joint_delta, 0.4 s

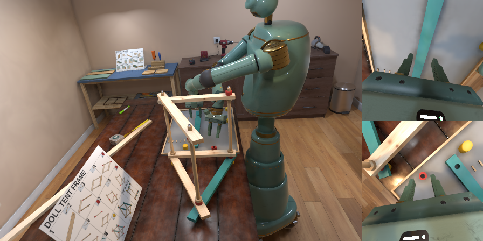R joints 60 -14 -101 74 -152 73 16, 322 210 100, 18 32 -93, 88 -47 1, 40. L joints 76 0 -110 68 -119 78 -40, 435 -24 100, 0 1 -100, -100 -1 0, 48. Torso joints 546. Base. Camera 284 1340 825, 16 -86 -48, -99 -12 -12

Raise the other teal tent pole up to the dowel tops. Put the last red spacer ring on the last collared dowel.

R454488490437484453508500 L453475490435492464489500 B500500500
